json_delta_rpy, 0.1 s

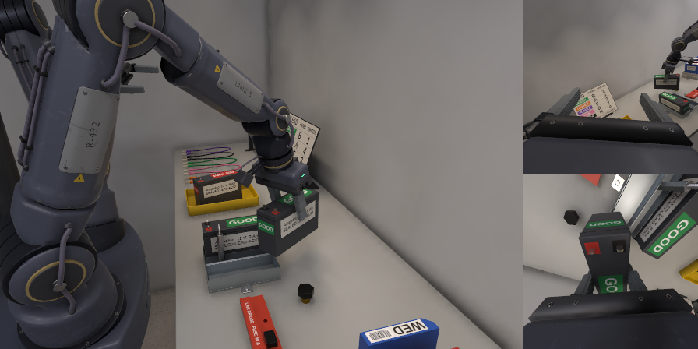R 491 -94 154, 27 13 -95, -44 90 0, 51. L 263 408 412, 88 -48 -7, -46 -79 -39, 110. Camera 209 -689 484, 32 88 -35, 93 -36 -4

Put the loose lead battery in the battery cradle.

{"right": {"position": {"x": -10.6, "y": 1.3, "z": 0.1}, "rotation": {"roll": -0.1, "pitch": 0.0, "yaw": -4.1}, "grip": 0.34}, "left": {"position": {"x": 0.1, "y": 0.3, "z": -0.1}}}
